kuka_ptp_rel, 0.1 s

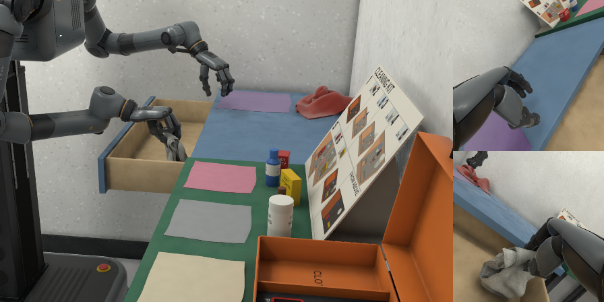R joints -13 24 -55 110 -68 -54 85, 426 -34 807, 55 0 -83, 83 0 55, 6, tips 8 25 123, 23 46 123, 6 50 126, -14 42 57. L joints -4 45 -13 127 39 -57 7, 516 231 879, 15 -8 -99, -87 46 -17, 45, tips 17 -16 124, 26 -78 124, 6 -78 124, -13 -41 67. Torso joints 653. Base. Camera 684 -1485 1336, -7 93 -36, 100 9 3

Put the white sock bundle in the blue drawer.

R: PTP_REL {A1 -1.13, A2 -0.10, A3 -0.39, A4 -0.35, A5 0.99, A6 -0.09, A7 -0.71}
R: GRIP(0.5)
L: GRIP(45.1)
